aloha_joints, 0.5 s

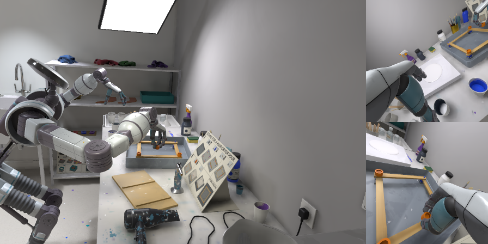R joints 117 50 -70 106 75 -70 22, 787 -140 921, -1 0 -100, 82 57 -1, 18, tips 22 36 153, 31 74 155, 6 75 154. L joints 47 78 25 124 85 -92 21, 564 463 1046, 0 1 -100, -99 17 0, 119, tips 21 14 152, 30 -130 154, 6 -130 154. Torso joints 275. Base. Camera 422 -1787 1560, 29 92 -27, 96 -28 8
[0.819, 1.356, 0.437, 2.171, 1.479, -1.610, 0.365, 1.00, 0.021, 0.014, 0.152, 0.030, -0.130, 0.154, 0.006, -0.130, 0.154, 2.038, 0.868, -1.218, 1.858, 1.305, -1.217, 0.378, 0.15, 0.022, 0.036, 0.153, 0.031, 0.074, 0.155, 0.006, 0.075, 0.154, 0.275, 0.000, 0.000, 0.000]

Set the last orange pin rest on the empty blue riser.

[0.819, 1.353, 0.440, 2.171, 1.480, -1.611, 0.364, 1.00, 0.021, 0.013, 0.152, 0.030, -0.130, 0.154, 0.006, -0.130, 0.154, 2.097, 0.613, -1.267, 1.603, 1.253, -1.209, 0.380, 0.03, 0.023, 0.048, 0.150, 0.030, 0.066, 0.152, 0.006, 0.071, 0.153, 0.275, 0.000, 0.000, 0.000]
